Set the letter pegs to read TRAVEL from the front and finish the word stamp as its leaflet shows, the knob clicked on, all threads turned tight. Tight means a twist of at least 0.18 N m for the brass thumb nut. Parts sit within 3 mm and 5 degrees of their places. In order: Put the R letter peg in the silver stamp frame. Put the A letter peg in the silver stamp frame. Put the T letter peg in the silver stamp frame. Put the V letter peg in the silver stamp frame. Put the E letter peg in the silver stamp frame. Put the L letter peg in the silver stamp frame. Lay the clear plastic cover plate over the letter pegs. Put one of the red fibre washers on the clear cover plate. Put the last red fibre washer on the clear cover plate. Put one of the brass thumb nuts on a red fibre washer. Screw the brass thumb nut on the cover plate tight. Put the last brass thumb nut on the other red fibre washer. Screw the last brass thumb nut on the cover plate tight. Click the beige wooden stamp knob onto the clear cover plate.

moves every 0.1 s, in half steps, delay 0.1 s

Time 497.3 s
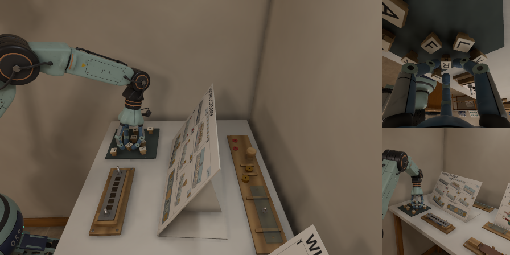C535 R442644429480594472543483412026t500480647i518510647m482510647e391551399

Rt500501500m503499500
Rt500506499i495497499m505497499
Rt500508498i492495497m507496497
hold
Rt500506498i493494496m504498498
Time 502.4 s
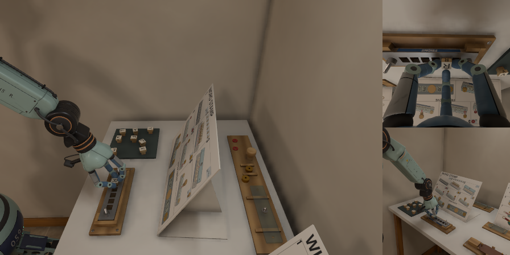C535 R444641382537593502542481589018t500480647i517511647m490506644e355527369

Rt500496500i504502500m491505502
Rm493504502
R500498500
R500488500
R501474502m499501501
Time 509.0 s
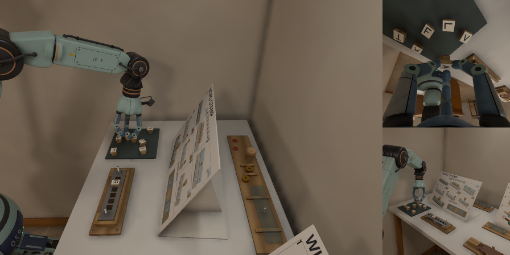C535 R443629424480596482527487405018t500479647i516511646m490506643e385544391

R497496389496446500500
R496498387496446500500
R498498386494446501500
R498502393491448501500i496492497
R500508404491452501500
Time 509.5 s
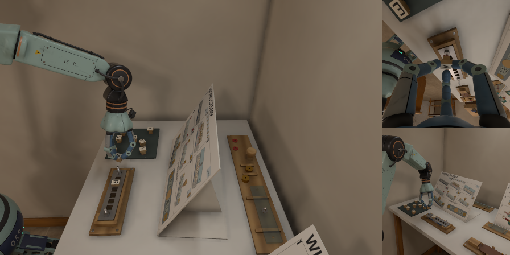C535 R443628393493596472570485430018t500479647i516511646m490506643e374535379

R497518427494464501500
R498528452494476501500
R501534476496488500500
R502530492498496501500
R499518498
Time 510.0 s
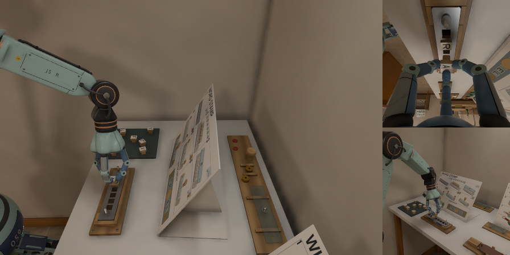C535 R443634376501594466587483455019t500479647i517511646m490506643e370532375

hold
R500500500
hold
hold
R501504502494496501500
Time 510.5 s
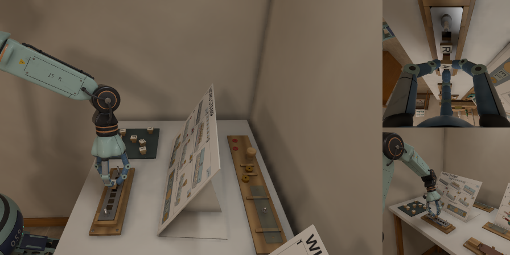C535 R443636375501594466588483455019t500479647i517511646m490506643e371533375

R502508503489492502500
R503512505491494501500
R501516502496496500500
R500518500
R500516500
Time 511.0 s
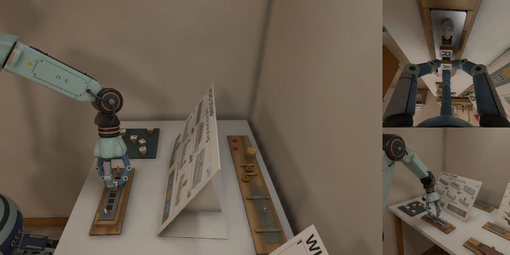C535 R443639376501592460590481460019t500479647i517511646m490506643e373534376

hold
hold
R500500500
hold
Rt500505498i497495498
Rt500502499i499498499
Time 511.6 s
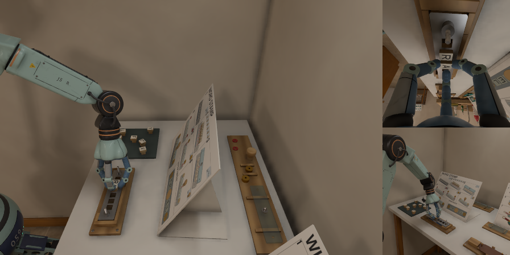C535 R443640376501592460590481460019t500479647i517511646m490506643e374535377

Rt500499500i501500500m499501500
Rt500497500i503501500m497502500
Rt500495500i504502500m495503500
Rt500494500i506503500m490505502
Rt500496500i504502500m490505503
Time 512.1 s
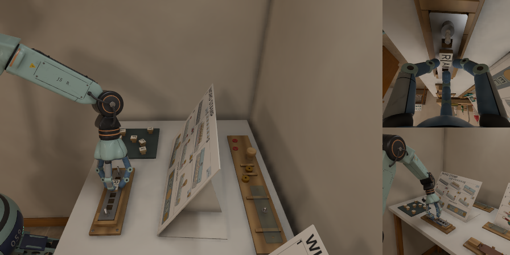C535 R443640376501592460590481460027t500475647i520513647m487508643e374535377

Rt500499500m492504503
R500498500i501500500m495503502
R500488500
R499476503501498502500
R498460515505482509500
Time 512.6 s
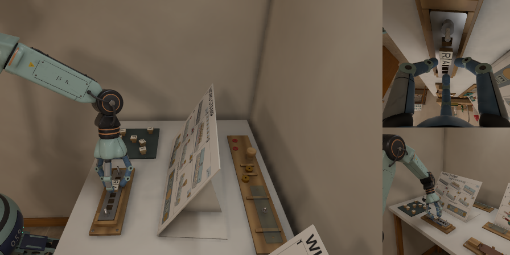C535 R443639376501592460590482460038t500473647i523514647m477513647e374534377

R495452534508462516500
R492466552512442523500
R492484564517428527500
R491496569520422528500
R491500569520420525500
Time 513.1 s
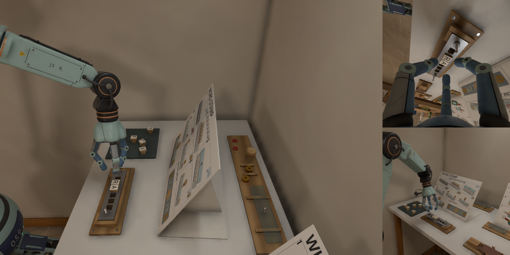C535 R441631389500596471600501506038t500473647i523514647m477513647e370532376

R489500570521418522500
R489500570521418520500
R490500567521418515500
R490500567522416512500
R491500569522416510500
